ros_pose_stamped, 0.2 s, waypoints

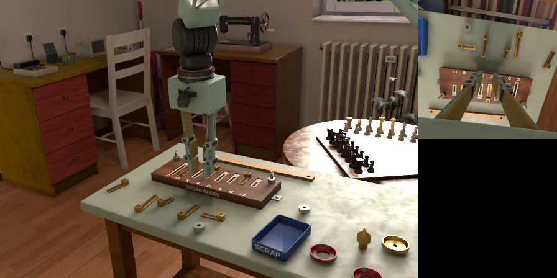R 717 -451 845, 1 -1 -100, 100 0 1, 32. Base. Camera 147 381 1326, 51 -78 -37, -85 -53 -4
pose: {position: {x: 0.7168, y: -0.4511, z: 0.8453}, orientation: {x: 0.708, y: 0.706, z: -0.001, w: 0.010}}
gripper: {position: 0.0322}
base: {forward: 0.0000, left: 0.0000, turn_left: 0.000}

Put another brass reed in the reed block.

pose: {position: {x: 0.7075, y: -0.3941, z: 0.8443}, orientation: {x: 0.714, y: 0.700, z: 0.000, w: 0.001}}
